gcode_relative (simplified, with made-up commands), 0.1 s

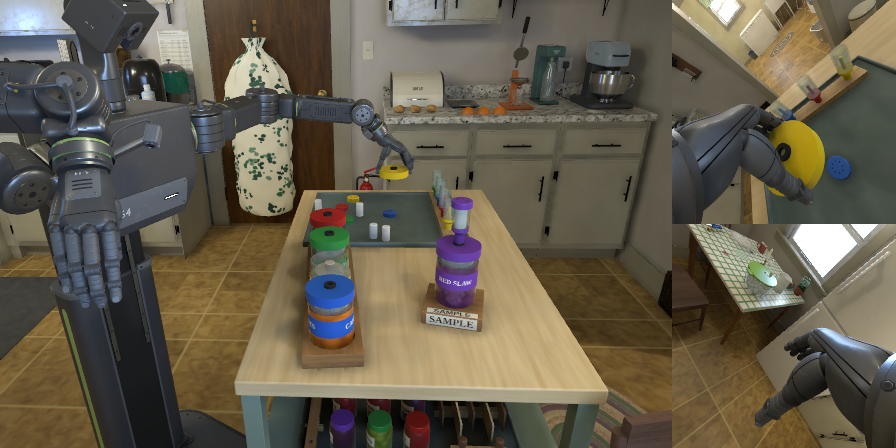R 478 -307 1185, 0 0 -100, 79 -62 0, 81, tips 13 -10 103, 18 89 104, 3 90 105, -11 90 102, -24 88 86. L 318 724 1002, -1 1 -100, -83 -56 0, 81, tips 12 12 102, 18 -86 105, 3 -84 106, -10 -81 102, -23 -78 91. Base. Camera 957 -577 1447, -51 77 -39, 84 54 -2

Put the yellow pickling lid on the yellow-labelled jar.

T2 G91 G1 X18.0 Y-15.0 Z3.2 A0.0 B0.0 C0.0 S69.6
